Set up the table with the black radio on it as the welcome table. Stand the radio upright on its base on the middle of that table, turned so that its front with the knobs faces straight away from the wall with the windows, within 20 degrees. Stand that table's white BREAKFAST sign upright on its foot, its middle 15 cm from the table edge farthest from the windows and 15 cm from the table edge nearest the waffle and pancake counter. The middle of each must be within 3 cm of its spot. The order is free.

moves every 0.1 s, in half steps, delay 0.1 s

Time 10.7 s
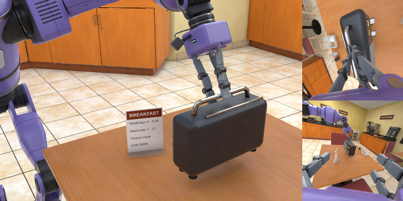C524 R402558417599515508507502400128e275598432 L542581436524589461453546575011e492523537

L500542498
L500530500498502500524
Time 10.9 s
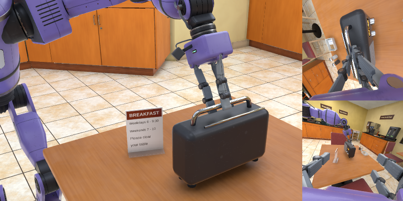C524 R402558416599515508507502400128e275598432 L542587435523589460457546577011e492526536

hold
L497502505
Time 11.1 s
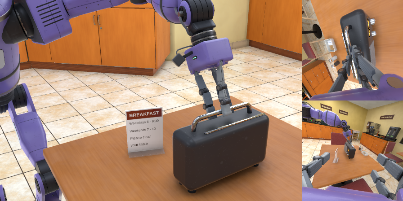C524 R402558417599515508507502400128e275598432 L542590434523588458457547577011e492527536

hold
hold
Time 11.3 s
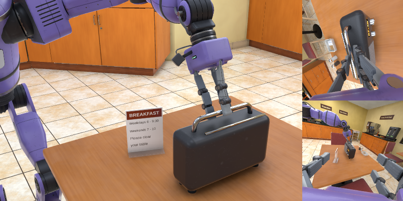C524 R402557417599515508508502400128e275598432 L542590434523588458457547577024e492527536

hold
hold
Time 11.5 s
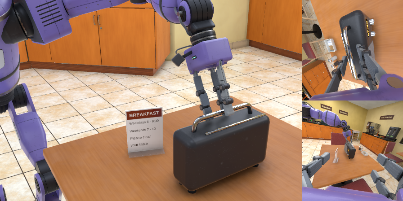C524 R402558417599515508508502400128e275598432 L542590434522588459457547577035e492527536

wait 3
L502502500
hold
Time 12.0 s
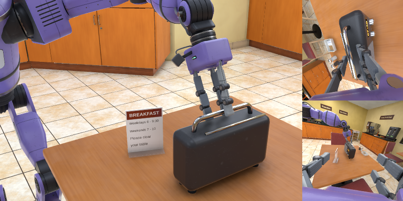C524 R402558417599515508508502400128e275598432 L542590435522588459457547577035e492527536

hold
hold
L496484507
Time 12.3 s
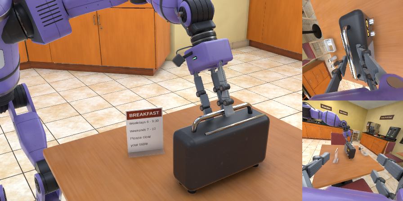C524 R402558417599515508508502400128e275598432 L542590434522588459457547577035e492527536

L492464516
L486440526500498500500
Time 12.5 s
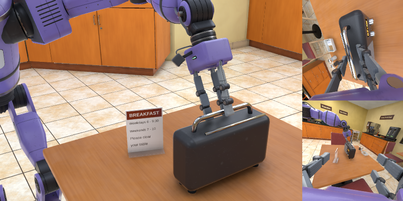C524 R402558417599515508508502400128e275598432 L542589435522588459457547577035e492527537

L478428534500496502500
L466444539496488507500
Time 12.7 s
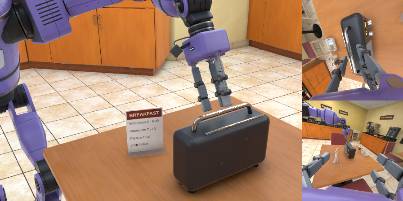C524 R402558417599515508508502400128e275598432 L540583438523588459457547577035e492525540

L458472537491480513513
L455500534490474517500
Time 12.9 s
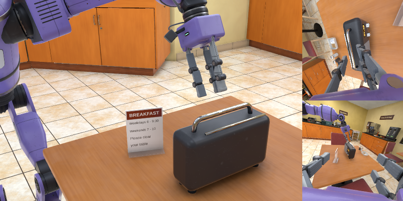C524 R402557417599514508508502400128e275598432 L536576442523588458453547574035e492523546

L453518528488472519526
L453528526488470519500
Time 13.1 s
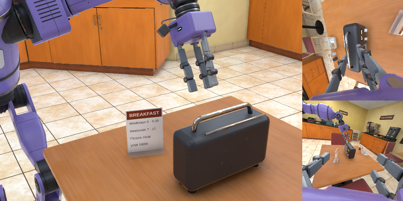C524 R402557417599514508508502400128e275598432 L532575446522587457443547567039e492523552

L455530526488470519521
L457528525489472521500
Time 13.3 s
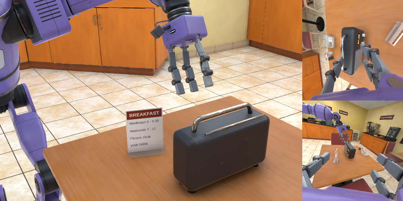C524 R402558417599514508508502400128e275598432 L526578448521587455433546558061e492524558

L457528525491474521519
L455528526491474521500
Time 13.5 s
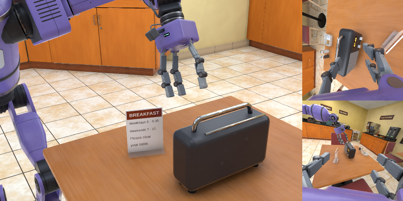C524 R402557417599515508508502400128e275598432 L522581451519586453423543548075e492525562

L455528526489472521519
L457528525491472523500
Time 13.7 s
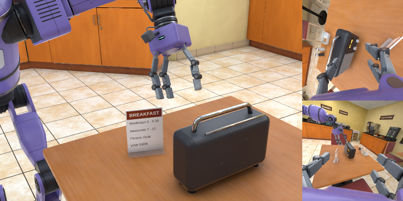C524 R402558417599515508508502400128e275598432 L517585454518586452416539538088e492526566

L457528525491474523519
L454528524491474523500
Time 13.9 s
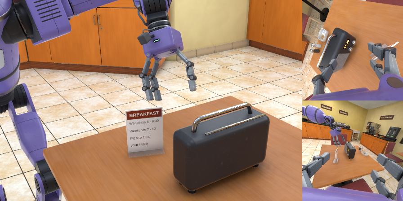C524 R402557417599515508508502400128e275598432 L512588457516585450409533527102e491526570

L455528526491474523519
L457526525491474523500
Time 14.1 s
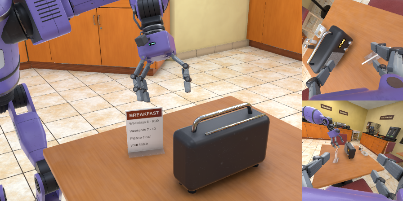C524 R402558417599515508508502400128e275598432 L507591459514585449405526516114e490527574

L457526525493474522500
L456526523493474522500
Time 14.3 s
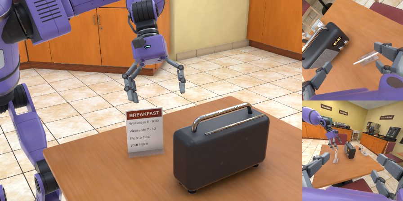C524 R402557417599515508508502400128e275598432 L502594462512584447402518505127e489528578

L460524522493476522500e491500523
L469518518496482517500
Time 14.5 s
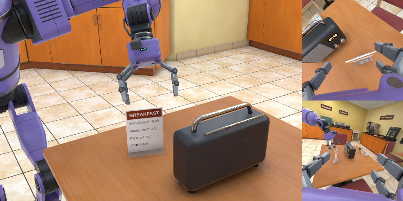C524 R402558417599515508508502400128e275598432 L497596465511583446401510495127e489529581

L480512511499490511500
L489506505499496506500
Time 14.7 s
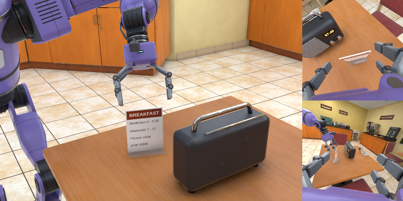C524 R402557417599515508508502400128e275598432 L494599467509583445401503487127e488529583

hold
L500500500500500500500
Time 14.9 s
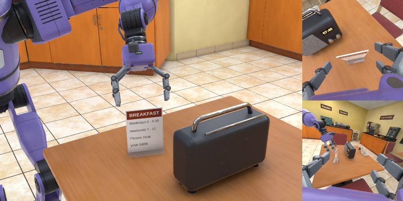C524 R402558417599515508508502400128e275598432 L492599467508583445401500485127e488529583

hold
hold
L501514494
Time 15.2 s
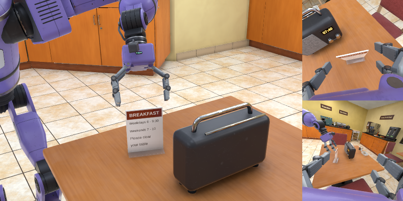C524 R402557417599515508508502400128e275598432 L492599467509583445401500485127e488529583

L501528485
L502548477
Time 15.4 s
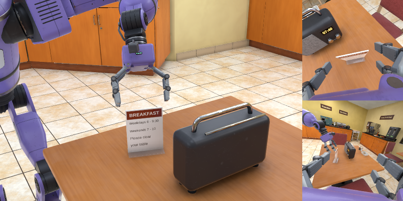C524 R402557417599515508508502400128e275598432 L492600467508583445401500485127e488529583

L503560470
L503560470
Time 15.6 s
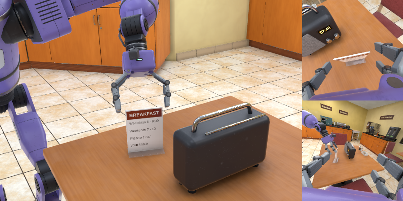C524 R402557417599515508507502400128e275598432 L493605464508583445401500485127e489529578

L504550474
L502536483
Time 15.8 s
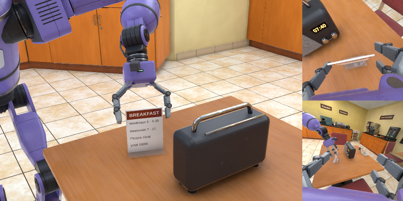C524 R402558417599515508507502400128e275597432 L493612461508583445401500485127e491528572

L501524489
hold
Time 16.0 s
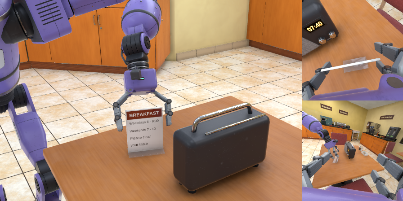C524 R402558417599515508507502400128e275597432 L493616459508583445401500485127e492528568

L501504498
L500500500
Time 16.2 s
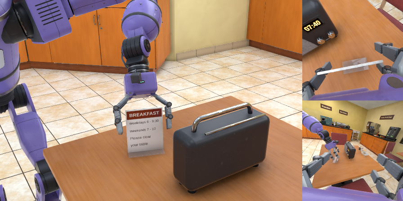C524 R402557417599515508507502400128e275597432 L493618458508583445401500485127e492528567

L500500500500500500460
L500500500500500500460
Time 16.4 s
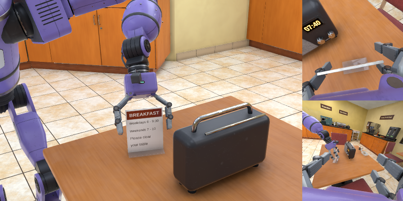C524 R402557417599515508507502400128e275598432 L493618458508583445401500485127e492528567

L500500500500500500460
hold
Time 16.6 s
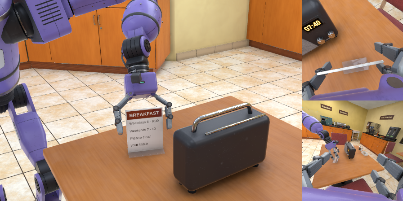C524 R402557417599515508508502400128e275598432 L493618458508583445401500485127e492528567

hold
L500500500500500500460
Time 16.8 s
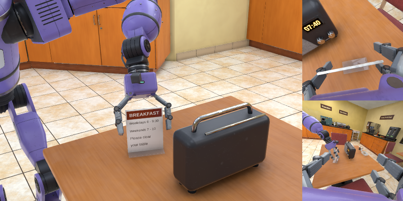C524 R402558417599515508508502400128e275598432 L493618458508583445401500485119e492528567

L500500500500500500460
L500500500500500500490
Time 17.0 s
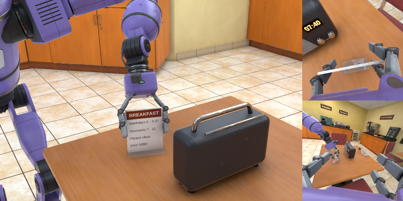C524 R402557417599515508508502400128e275598432 L493618458508583445401500485104e492528567

L500496500500500500490
L500488500500500500490
L500474500
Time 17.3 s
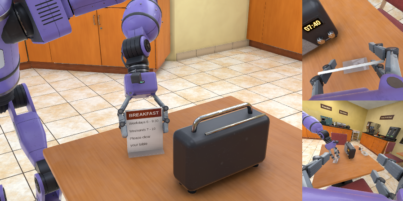C524 R402558417599515508508502400128e275598432 L493618458508583445401500485104e492528567

L500462500
L500460500
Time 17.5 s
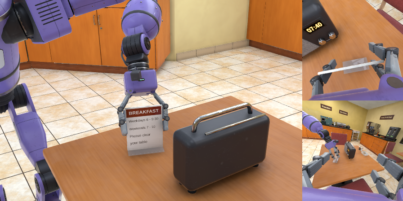C524 R402558417599515508508502400128e275598432 L493615458508583445401500485104e492528568

L500468500
L500480498
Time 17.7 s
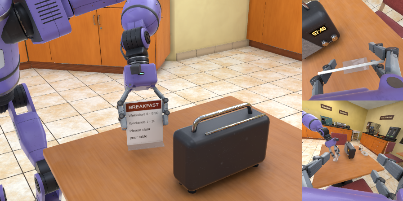C524 R402557417599515508508502400128e275598432 L493610458508583445401500485104e491528570

L500490500
hold
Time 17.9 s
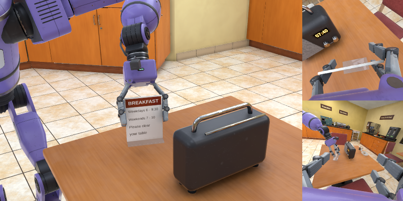C524 R402557417599515508508502400128e275598432 L493608458508583445401500485104e491528571

L500500500
hold
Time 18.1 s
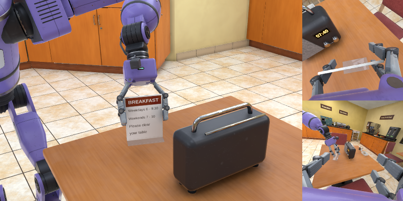C524 R402557417599515508508502400128e275598432 L493608458508583445401500485104e491528571

L507500504500496500500
L522500515500490500500
